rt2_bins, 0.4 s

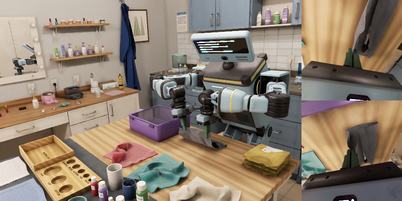R 473 -47 86, -1 25 -97, -100 -1 1, 2. L 475 105 87, 1 0 -100, -100 -1 -1, 2. Base. Camera 1397 817 619, -60 -75 -27, -77 64 -7

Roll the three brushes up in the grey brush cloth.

0 106 128 136 128 128 128 254 105 128 135 128 128 128 255 128 128 128
